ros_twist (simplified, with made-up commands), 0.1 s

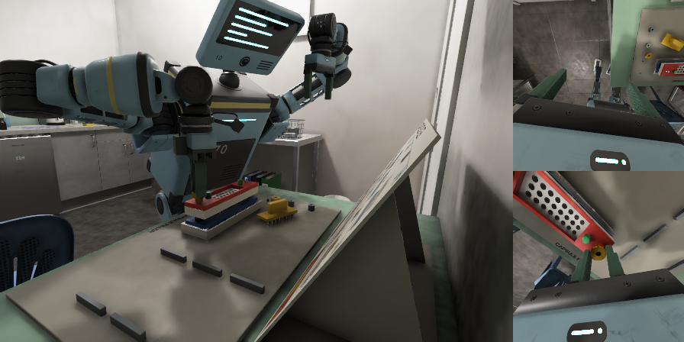R 417 -322 111, 0 0 -100, 95 -31 0, 27. L 371 177 322, 0 0 -100, 0 -100 0, 110. Base. Camera 898 -627 282, -69 68 -23, 70 71 2

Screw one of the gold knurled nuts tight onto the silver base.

right_twist: {linear: {x: 0.000, y: 0.000, z: 0.000}, angular: {x: -0.03, y: 0.03, z: -0.01}}
right_gripper: {position: 0.000}
left_twist: {linear: {x: 0.000, y: 0.000, z: 0.000}, angular: {x: 0.00, y: 0.00, z: 0.00}}
left_gripper: {position: 0.110}
cmd_vel: {linear: {x: 0.000, y: 0.000}, angular: {z: 0.00}}
